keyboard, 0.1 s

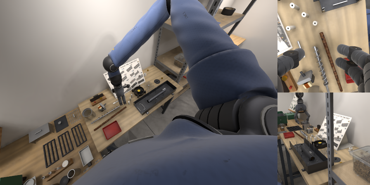R -148 690 413, 0 100 -1, 32 -1 -95, 65, tips 0 -51 177, 15 36 178, -15 36 178. Base. Head -24 55. Camera 1728, 0 82 57, 100 0 0

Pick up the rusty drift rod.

> d6 f7 w5 e1 x20 thumb 0 4 0 index 0 -3 0 middle 0 -3 0
